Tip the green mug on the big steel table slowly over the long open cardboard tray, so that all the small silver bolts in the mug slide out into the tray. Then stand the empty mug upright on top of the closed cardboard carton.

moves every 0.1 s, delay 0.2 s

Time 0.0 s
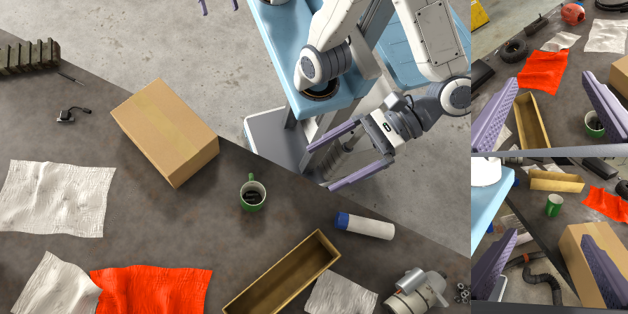C568 R491676431526545414408484464080e524594480 L540648304418543464467515593080e560593387

hold
L499501499499500499500
L497502496497500496500
L493504491493499492500
L488507486489499486500
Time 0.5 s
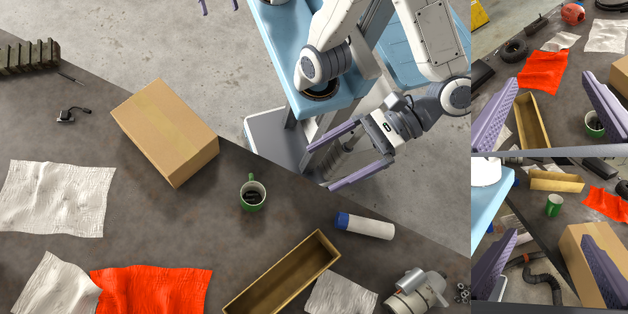C568 R491676431526545414408484464080e524594480 L540648304418544463467515593080e560593388

L484510480485500479500
L480512475480501473500
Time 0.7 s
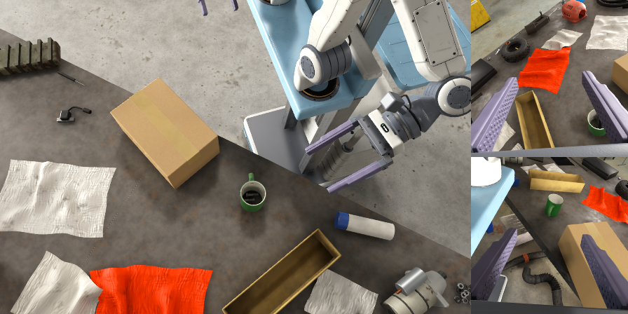C568 R491676431526545414408484464080e524594480 L538649302420546461467520592080e559593389

L477513473478504467500
L476513474476507463500
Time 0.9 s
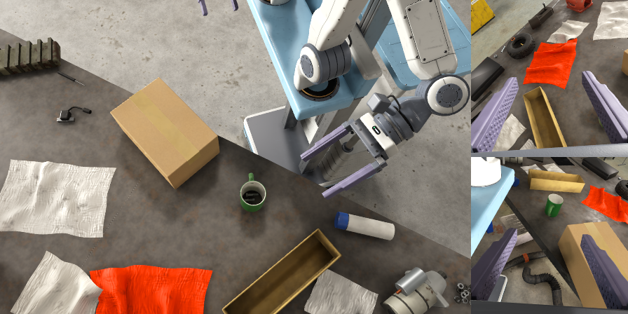C568 R490676431526545414408484464080e524594480 L536651299426552457470532590080e558593392

L477512476476511461500
L479511479475514459500
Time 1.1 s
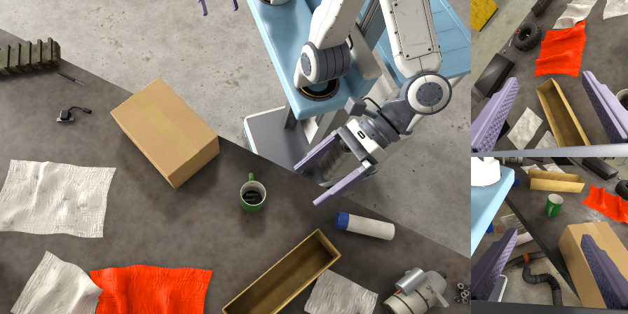C568 R491676431526545414408484464080e524594480 L533653296432557453477544587080e558593393

L481510484476517460500
L482508488478519461500
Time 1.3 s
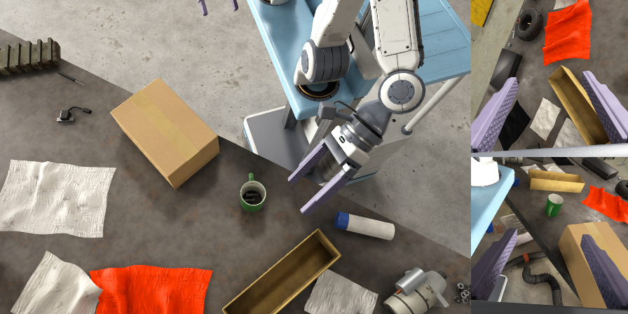C568 R491676431526545414408484464080e524594480 L529655292443564448492558581080e558593395

L484506492479521462500
L485505495481522464500
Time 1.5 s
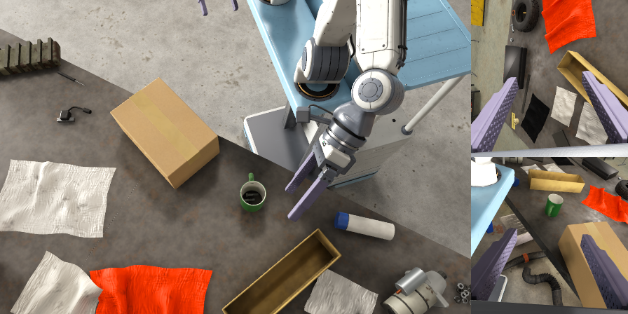C568 R491676431526545414408484464080e524594480 L526657289454569444514568572080e559593395

L486506499482523465500
L487507503484524466500
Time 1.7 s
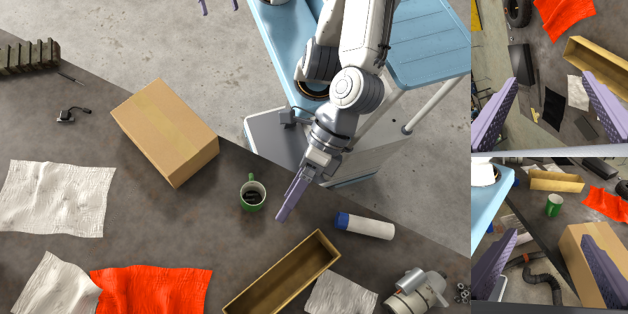C568 R491676431526545414408484464080e524594480 L522658287464571440542570558080e560593395

L488508506485525466500
L489510509487526466500
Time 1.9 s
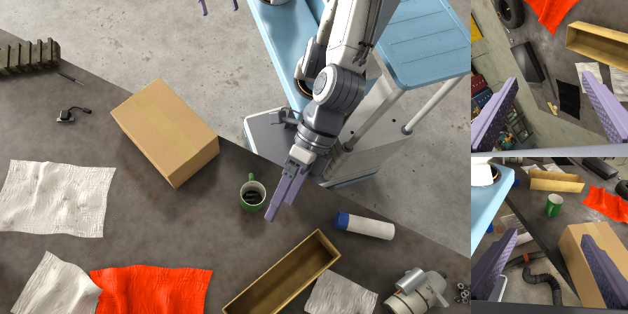C568 R491676431526545414408484464080e524594480 L520659287470572437562565544080e560593394

L490513511488526466500
L491516514490527465496
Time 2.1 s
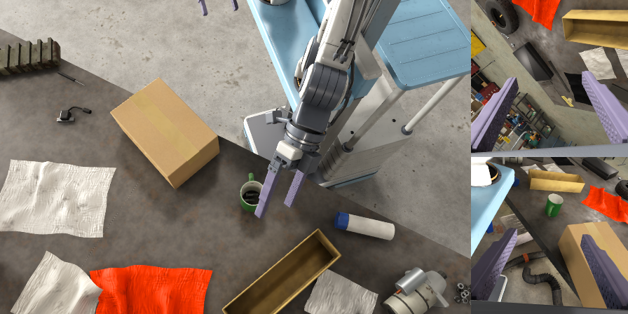C568 R490676431526545414408484464080e524594480 L519661288474572435575557533080e561593394

L492519516491527464500
L493522517492527463497
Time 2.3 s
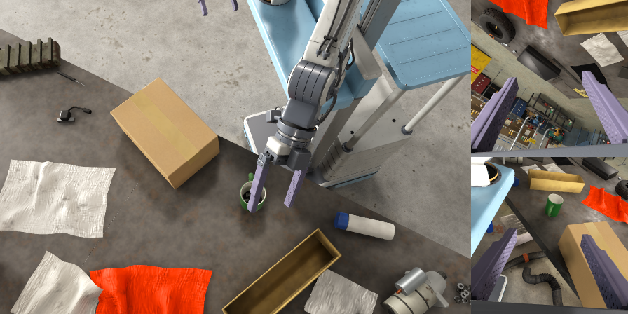C568 R491676431526545414408484464080e524594480 L517663290479572433591539514077e561593394

L494525518493526461500
L494528519494526460496
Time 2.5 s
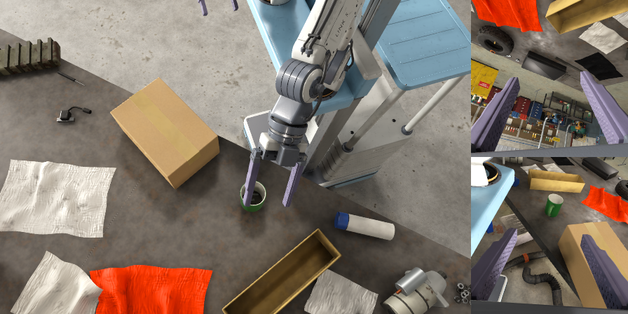C568 R491676431526545414408484464080e524594480 L515666293483572433598520498073e561593394

L493531520495526459500
L492534521496526458496
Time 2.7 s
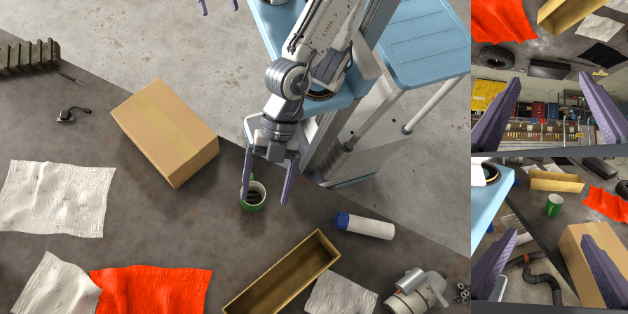C568 R491676431526545414408484464080e524594480 L514671296489572432598498483069e560593392

L492537523497525457500
L491539525498524457496
